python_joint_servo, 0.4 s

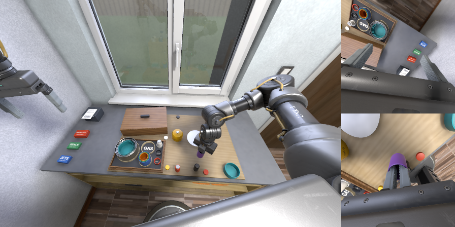R joints 86 37 -120 124 -64 -20 43, 382 -258 141, 0 0 -100, -78 -63 0, 8. L joints 146 37 -130 108 -76 39 150, 469 330 521, 0 0 -100, 0 100 0, 110. Torso joints 840. Base. Camera 128 -18 777, 68 -15 -72, -22 -98 0
right.servo_j([1.507, 0.654, -2.098, 2.159, -1.109, -0.349, 0.755])
right.gripper.move(0.008)
left.servo_j([2.545, 0.652, -2.277, 1.890, -1.325, 0.682, 2.620])
left.gripper.move(0.110)
torso.move(0.840)
base.move(0.000, 0.000, 0.000)

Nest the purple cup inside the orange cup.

right.servo_j([1.514, 0.357, -2.034, 2.051, -1.157, -0.265, 0.970])
right.gripper.move(0.010)
left.servo_j([2.544, 0.654, -2.277, 1.892, -1.324, 0.680, 2.621])
torso.move(0.841)
